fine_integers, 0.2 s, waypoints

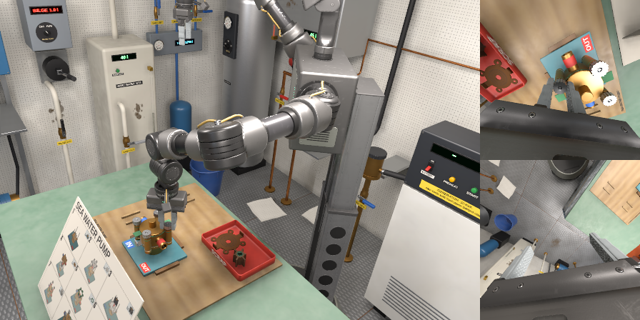R 573 -241 543, 0 0 -100, 0 100 0, 110. L 487 412 131, 1 0 -100, 100 2 1, 25. Base. Camera 235 1295 909, 4 -86 -51, -99 -9 7
57267,-24089,54309,2,-31411,5,11000,48749,41243,13060,21982,22351,9,2472,0,0,0

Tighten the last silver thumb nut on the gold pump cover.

57328,-24154,54225,0,-31414,-6,11000,48711,41229,13008,27359,15307,-24,0,36,-1,-5
